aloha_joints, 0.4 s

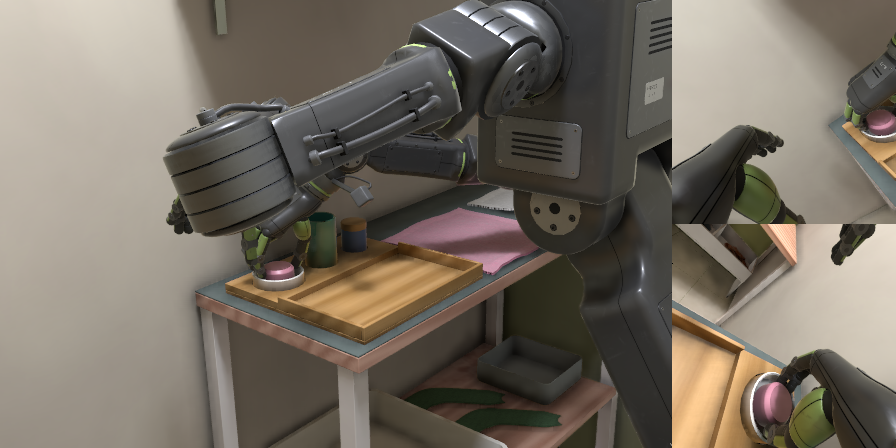R joints 41 5 -59 83 31 -59 -15, 497 107 45, 27 -6 -96, 35 94 4, 45, tips 15 15 124, 24 77 126, 6 75 125, -10 43 56, -22 42 51. L joints 26 80 -44 138 26 -61 69, 409 287 163, 20 0 -98, -98 1 -20, 96, tips 15 12 123, 21 -106 124, 4 -106 125, -13 -107 122, -28 -104 102. Torso joints 464. Base. Camera -428 955 544, 64 -69 -33, -74 -67 -4
[0.449, 1.393, -0.768, 2.413, 0.454, -1.060, 1.198, 1.00, 0.015, 0.012, 0.123, 0.021, -0.106, 0.124, 0.004, -0.106, 0.125, -0.013, -0.107, 0.122, -0.028, -0.104, 0.102, 0.722, 0.081, -1.025, 1.447, 0.547, -1.038, -0.265, 0.47, 0.015, 0.015, 0.124, 0.024, 0.077, 0.126, 0.006, 0.075, 0.125, -0.010, 0.043, 0.056, -0.022, 0.042, 0.051, 0.464, 0.000, 0.000, 0.000]

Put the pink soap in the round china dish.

[0.449, 1.392, -0.768, 2.412, 0.454, -1.060, 1.197, 1.00, 0.015, 0.012, 0.123, 0.021, -0.106, 0.124, 0.004, -0.106, 0.125, -0.013, -0.107, 0.122, -0.028, -0.104, 0.102, 0.722, 0.082, -1.025, 1.446, 0.548, -1.037, -0.266, 0.60, 0.015, 0.009, 0.125, 0.024, 0.083, 0.126, 0.006, 0.082, 0.126, -0.010, 0.042, 0.057, -0.022, 0.041, 0.053, 0.464, 0.000, 0.000, 0.000]
